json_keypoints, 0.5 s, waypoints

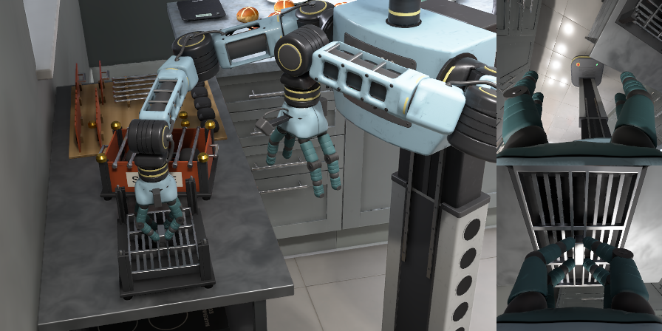R 537 -181 68, -1 0 -100, -90 43 1, 8, tips 19 -12 129, 19 12 131, -19 12 131, -19 -13 130. L 398 109 296, 0 0 -100, 0 -100 0, 112, tips 19 66 131, 19 -66 131, -19 -66 131, -19 66 131. Base. Camera 1084 951 960, -48 -71 -51, -81 58 -4
{"right": {"points": [538.4, -180.5, 188.3, 549.9, -186.8, 68.2, 524.3, -174.7, 68.4], "thumb": [18.6, -12.4, 129.5], "index": [18.6, 12.1, 130.6], "middle": [-18.6, 11.7, 130.7], "ring": [-18.6, -12.8, 130.3]}, "left": {"points": [398.0, 109.0, 415.8, 397.8, 43.2, 295.7, 397.6, 174.9, 295.8], "thumb": [18.6, 66.1, 131.0], "index": [18.6, -66.1, 131.0], "middle": [-18.6, -66.1, 131.0], "ring": [-18.6, 66.1, 131.0]}, "base": [0.0, 0.0, 0.000]}

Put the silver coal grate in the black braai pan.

{"right": {"points": [536.3, -179.7, 176.9, 544.8, -184.1, 56.9, 526.6, -175.9, 57.0], "thumb": [18.6, -2.5, 125.0], "index": [18.6, -6.5, 121.1], "middle": [-18.6, -7.6, 120.0], "ring": [-18.6, 5.7, 120.8]}, "left": {"points": [397.4, 108.7, 415.9, 397.1, 43.4, 295.6, 397.0, 175.1, 296.3]}, "base": [-0.1, 0.2, 0.000]}
